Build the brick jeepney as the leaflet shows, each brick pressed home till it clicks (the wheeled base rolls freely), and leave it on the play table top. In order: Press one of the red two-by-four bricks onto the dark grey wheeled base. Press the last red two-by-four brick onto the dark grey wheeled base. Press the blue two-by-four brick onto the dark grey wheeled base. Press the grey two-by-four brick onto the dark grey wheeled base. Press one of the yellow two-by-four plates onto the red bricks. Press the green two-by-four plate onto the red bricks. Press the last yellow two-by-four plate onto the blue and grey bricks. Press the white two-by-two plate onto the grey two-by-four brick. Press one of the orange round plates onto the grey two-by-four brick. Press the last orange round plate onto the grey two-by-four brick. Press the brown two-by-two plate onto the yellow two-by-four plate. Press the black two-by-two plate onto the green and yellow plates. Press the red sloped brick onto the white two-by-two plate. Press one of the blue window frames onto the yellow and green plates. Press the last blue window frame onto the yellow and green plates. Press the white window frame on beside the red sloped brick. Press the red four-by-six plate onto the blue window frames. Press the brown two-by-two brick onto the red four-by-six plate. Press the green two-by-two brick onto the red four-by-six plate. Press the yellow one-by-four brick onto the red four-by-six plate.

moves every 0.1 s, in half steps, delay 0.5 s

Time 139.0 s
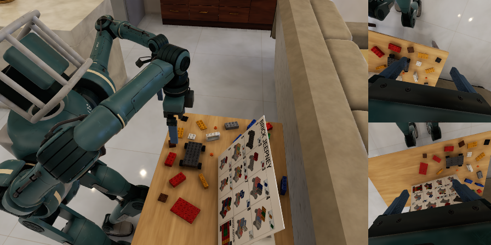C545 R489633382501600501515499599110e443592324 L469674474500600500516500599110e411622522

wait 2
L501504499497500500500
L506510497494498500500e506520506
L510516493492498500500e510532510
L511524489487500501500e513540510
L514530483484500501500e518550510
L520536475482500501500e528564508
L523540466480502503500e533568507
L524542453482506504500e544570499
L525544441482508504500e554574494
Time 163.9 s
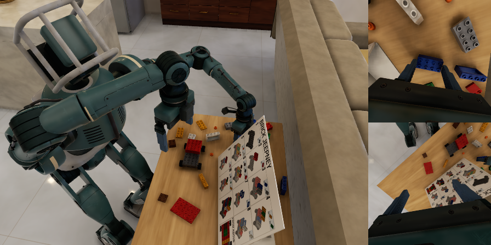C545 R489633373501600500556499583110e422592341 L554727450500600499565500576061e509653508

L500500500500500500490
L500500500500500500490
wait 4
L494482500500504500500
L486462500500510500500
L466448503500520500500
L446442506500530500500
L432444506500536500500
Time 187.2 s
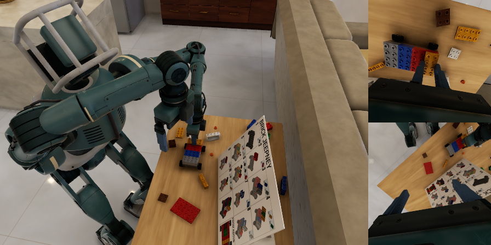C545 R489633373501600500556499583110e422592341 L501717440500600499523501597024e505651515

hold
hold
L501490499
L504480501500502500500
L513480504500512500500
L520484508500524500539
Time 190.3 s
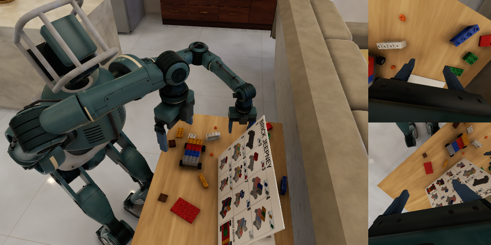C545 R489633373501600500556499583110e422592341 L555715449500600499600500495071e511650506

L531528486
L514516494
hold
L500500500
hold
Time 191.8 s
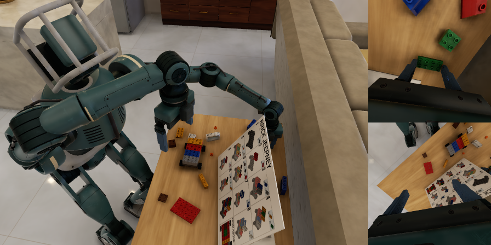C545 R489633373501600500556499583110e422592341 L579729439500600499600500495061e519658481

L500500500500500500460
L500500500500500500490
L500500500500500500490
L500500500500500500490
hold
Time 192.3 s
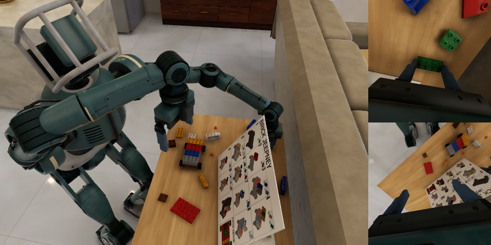C545 R489633373501600500556499583110e422592341 L579730439500600499600500495057e519658481

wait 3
L492480503e500482514
L480458506500502500500
L456444516
L432442526500504500500
L415446528500504500500
L405458527500506503500
L400468521500506503500
L397472513500508503500
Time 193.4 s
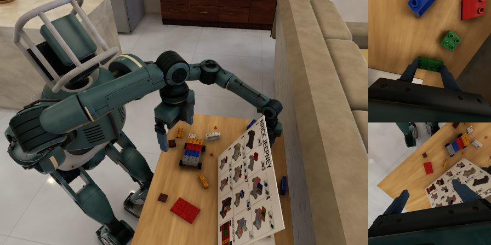C545 R489633373501600500556499583110e422592340 L576724440501600499600499494056e517653489

L394478504501508501500
L394484496500508500500
L395490486499508501500
Re500502500 L395494478500508503500e493492510
L397500468500508503500
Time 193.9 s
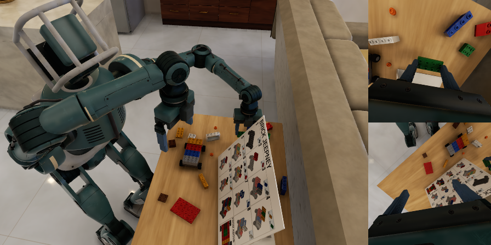C545 R489633373501600500556499583110e422592340 L551712446501600499599499489056e508649510

L400504459500508503500
L408512456501506501500
L419516456500504500500
L441518466
L463518480499502501500
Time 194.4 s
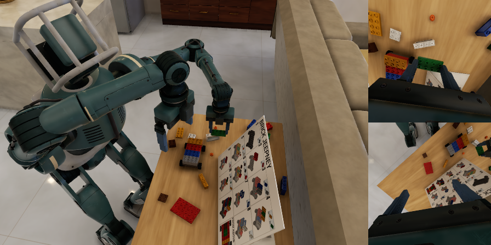C545 R489633373501600500556499583110e422592340 L522708443500600499598499482056e504648516

L483512492
L494504497
hold
hold
hold
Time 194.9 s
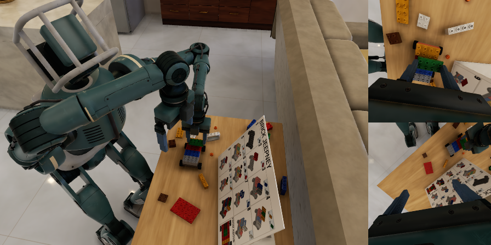C545 R489633373501600500556499583110e422592340 L501712433500600499597500478056e510650507

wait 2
L503508500
L504514501501500501500
L503512503
L500508503
L499508501
L499508501
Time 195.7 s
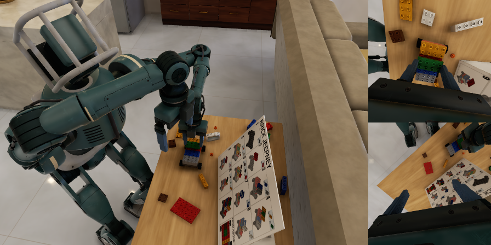C545 R489633373501600500556499583110e422592340 L499713432499600499597500477056e510651506

L500514503
L500526506
L501536507
L501544510
L501546510
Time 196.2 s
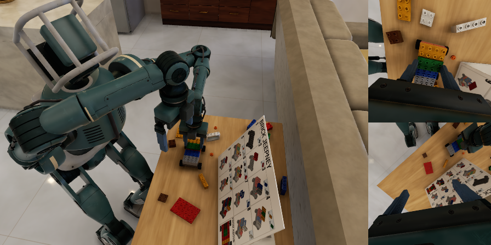C545 R489633373501600500556499583110e422592340 L500716432499600499597501477056e510651507

L500542508
L500528503503500500500
R506502500 L503504500500500500500
hold
L503504500
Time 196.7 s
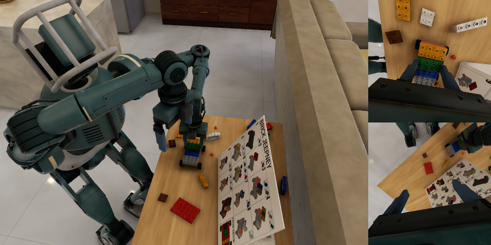C545 R488633373501600500556499583110e422592340 L500716432499600498597500477057e510652507

hold
hold
L500498500
L500494500
hold
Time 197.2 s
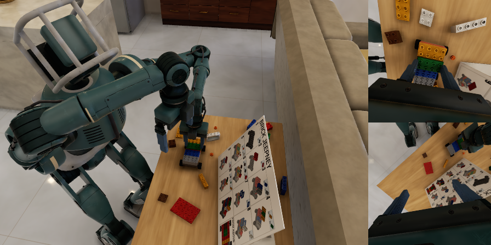C545 R489633373501600500556499583110e422592340 L500716433499600498597501477057e510652507

hold
hold
hold
hold
hold
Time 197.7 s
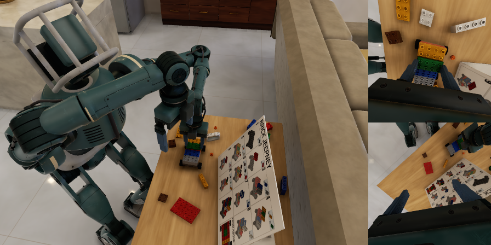C545 R489633373501600500556499583110e422592340 L500715432499600498597500477057e510652507

L499506501501500501500
L496510504
L496518504
L499526504
L500536506
L501538507501500501500
L501540507
L501536507
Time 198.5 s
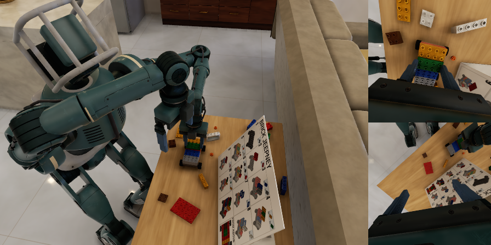C545 R489633373501600500556499583110e422592340 L500716433499600499597501477057e510652507

L500522503
L500506500
L500502497
hold
L500502500
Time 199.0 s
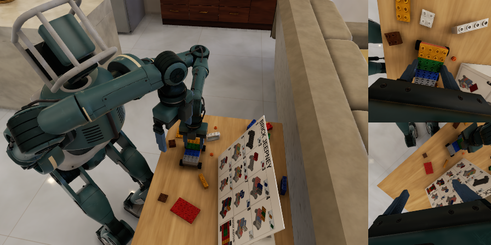C545 R488633373501600500556499583110e422592340 L500717433499600498597501477056e509652508

hold
hold
hold
L500502500500500500510
L500502500500500500508
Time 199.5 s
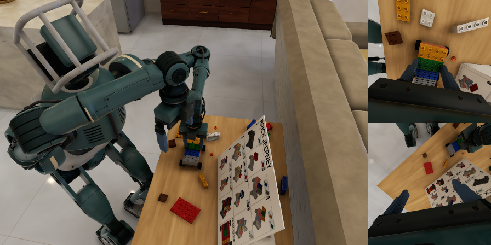C545 R489633373501600500556499583110e422592340 L500717433499600499597501477056e510653507

hold
hold
L500500500
hold
hold
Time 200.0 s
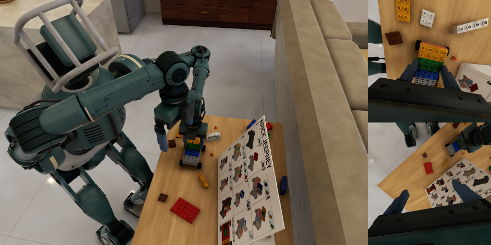C545 R489633373501600500556499583110e422592340 L500717433499600499597501477065e510652507

R500498500 L500498500
R500490500e500488500 L500490500e501484499
R500476500e500472500 L500476500e501470499
R500460500e500462500 L500460500e501460499
R500452500e501460501 L500452500e500458500
R500452500e500458503 L500452500e500458500
R500458500e500460500 L500458500e500460500
R500460500e500460500 L500460500e501460499
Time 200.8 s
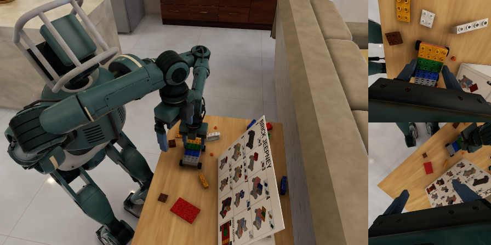C545 R489631373501600500556499583110e422589340 L500715433499600499597501477064e510649507

R500464500e500460500 L500462500e501460499
R500464500e500460500 L500464500e501462499
R500460500e500460500 L500460500e500462500
R500462500e501460499 L500462500e500462500
R499470501e501460496 L500470500e501462499
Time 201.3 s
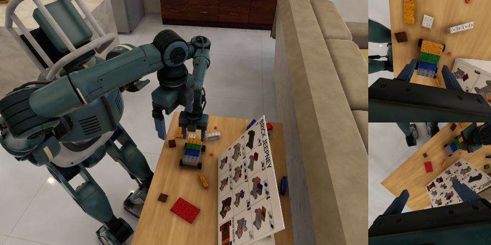C545 R489619373501600500556499583110e422578341 L500703433499600499597501477064e510638507

R500486500e500474494 L500484500e501474499
L500496500
hold
R500498500
hold
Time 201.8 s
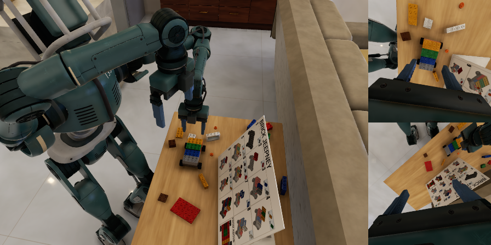C545 R489608373501600500556499583110e422567340 L500692433499600499597501477064e510627507

hold
L501496504500508500500
L503490508500518500500
L506488517500528500500
L511490528500534500507
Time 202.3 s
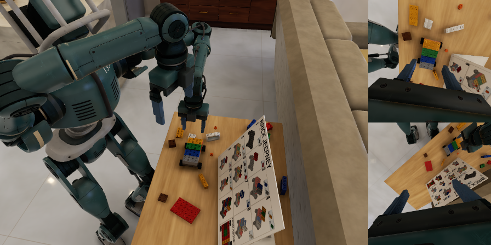C545 R489607373501600500556499583110e422566340 L500691433499600499597501477064e510626507

L514496540500538500500
L514504548500538500500
L510512552500538500500
L506518554500538500500
L499522549501538499500
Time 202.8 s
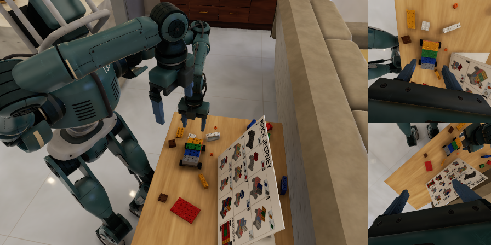C545 R489607373501600500556499583110e422566340 L501689436499600499592501462064e507625511

L492528545500536500500
L485532541500536500500
L479532538500538500500
L472534534500538500500
L469538528500536500500
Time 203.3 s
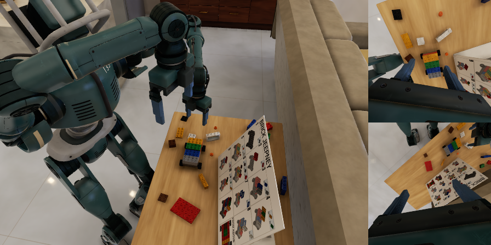C545 R489607373501600500556499583110e422566340 L503692449499600499573500432071e497624524

L468540524500538500500
L466538520500538500500
L466540517500536500500
L466542514500536500500
L469544511500538500500
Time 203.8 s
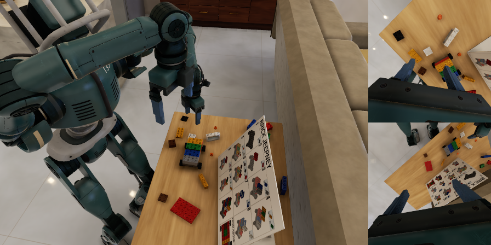C545 R489607373501600500556499583110e422566340 L497701459499600499545500411071e489623531

L472546509500538500500
L479544507500534500500
L484542507500530500500
L492538506500518500500
L497534500500506500500
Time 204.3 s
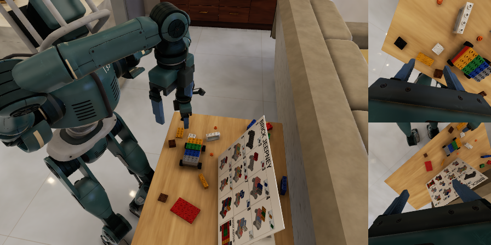C545 R489607373501600500556499583110e422566340 L488712464499600498511499401071e488624531

L500522500
L500508500500500500500
hold
hold
hold
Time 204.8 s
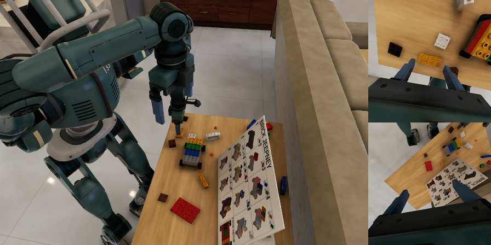C545 R489607373501600500556499583110e422566340 L484723465498600499485498401071e492628528

L500510500500500500490
L500520500
L500518500
L501510499
L500506500
hold
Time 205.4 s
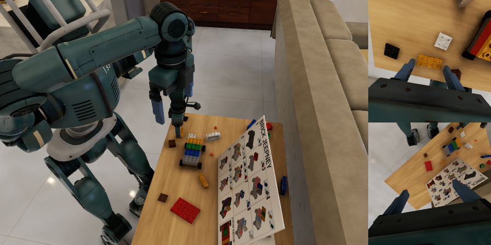C545 R489607373501600500556499583110e422566340 L483725465498600499485498401071e493628527

hold
L500500500500500500460
L500500500500500500460
L500500500500500500460
L500500500500500500490
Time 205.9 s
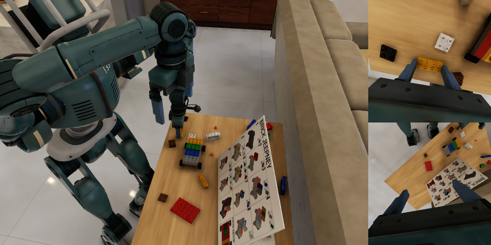C545 R489607373501600500556499583110e422566340 L483729465498600499485498401061e494630526

L500500500500500500490
L500500500500500500490
hold
hold
hold
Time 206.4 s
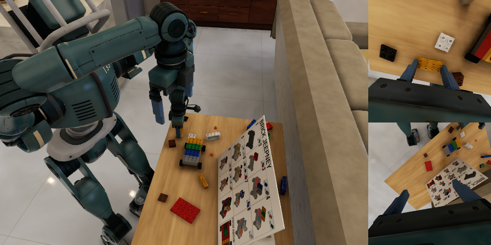C545 R489607373501600500556499583110e422566340 L483729465498600499485498401056e494630526

hold
L501486499500498500500
L501472499500492500500
L503464494500482500500
L507458490500472500500
L513454487500466500500
L516452482500464500500
L518456476500462500500
L523460472500462500500
L524464465500464500500
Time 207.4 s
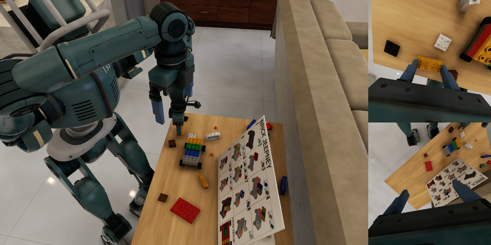C545 R489607373501600500556499583110e422566340 L484721464498600498498498400056e492627528

L524470462500464500500
L524476456500462500500e535504470
L524482453500462500500
L523488452500464500500
L517494449500464500500
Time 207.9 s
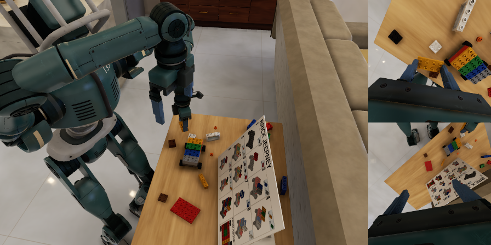C545 R489607373501600500556499583110e422566340 L490710457499600499532499405056e493626527

L514498446500462500500
L510502445500462500500
L506508446500464500500
L504512448499464499500
L503516452499462499500
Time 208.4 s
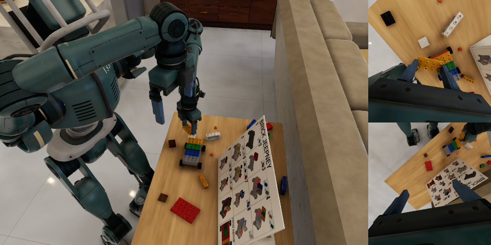C545 R489607373501600500556499583110e422566340 L496706445499600499563500422056e503628517

L499520459500462500500
L499520467500462500500
L499518476500464500500
L499514484500474500500
L500510492500482500500
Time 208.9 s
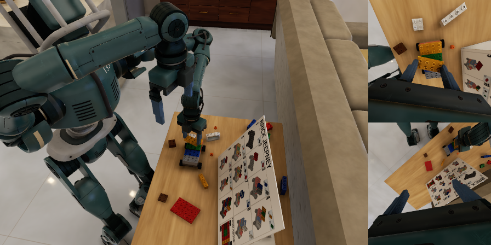C545 R489607373501600500556499583110e422566340 L498708431499600499586500449056e512633502

L500506497
hold
hold
hold
hold
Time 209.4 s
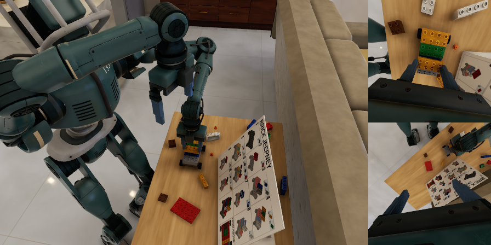C545 R489607373501600500556499583110e422566340 L498712425499600499597501476056e514637496

hold
L501506501
L503512500
L501512501
L499510501
L499508501
L499508501
L500514503
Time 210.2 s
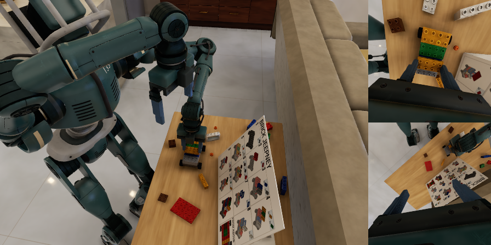C545 R489607373501600500556499583110e422566340 L498714425499600499597501476056e514638496

L501522504
L501534507
L501538507
L501538510
L501536510e500506494
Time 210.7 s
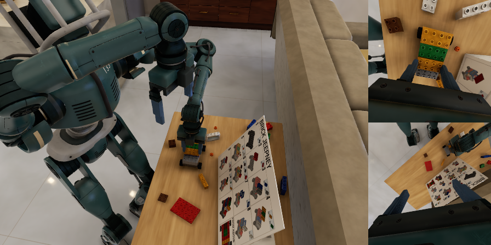C545 R489607373501600500556499583110e422566340 L498716425499600499597501476056e513639496

L501520507
L500504503
L500500500
hold
hold
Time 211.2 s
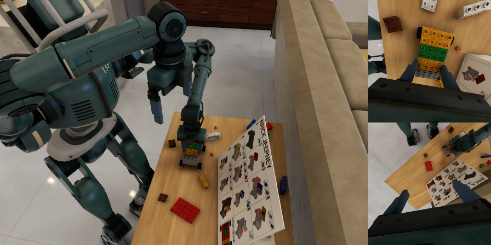C545 R488607373501600500556499583110e422566340 L498717425499600498597501476057e513639496

hold
hold
L500500500500500500510
L500500500500500500508
hold
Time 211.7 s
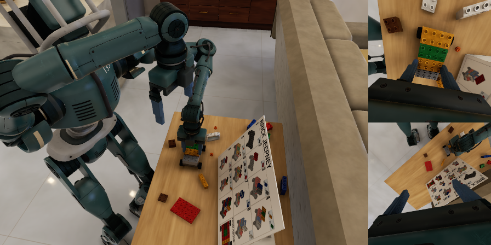C545 R489607373501600500556499583110e422566340 L498717425499600499597501476056e514638495

hold
hold
hold
L499482504
L500462511500500500475
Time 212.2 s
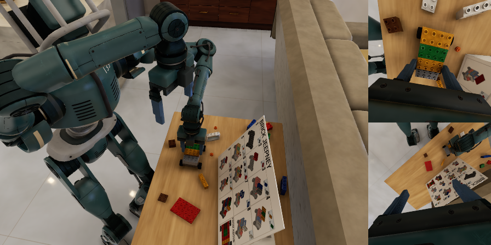C545 R489607373501600500556499583110e422566340 L498717425499600499597501476064e514638495

L501454538
L502458566500502500500
L502480583500504500500
L500506591500504500500
L499532589501504501500
L502550581500504500500
L502564564500504500500
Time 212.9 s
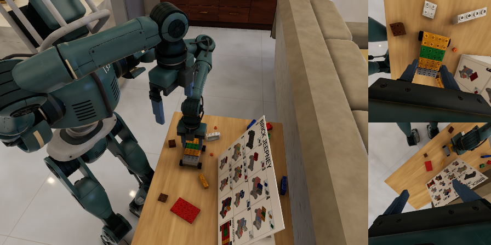C545 R489607373501600500556499583110e422566340 L498709431499600499597501476048e510633505

L499566547500504500500
L500556528
L501538513500502500500
L500518503
hold
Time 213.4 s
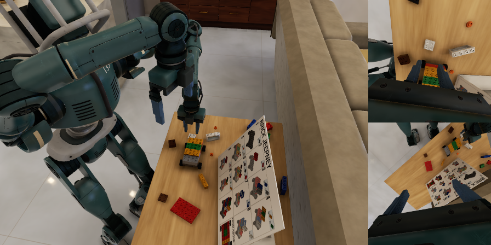C545 R489607373501600500556499583110e422566340 L498715453499600498596501473039e497629523

L500500500
hold
hold
L500508500500500500490
L500518500
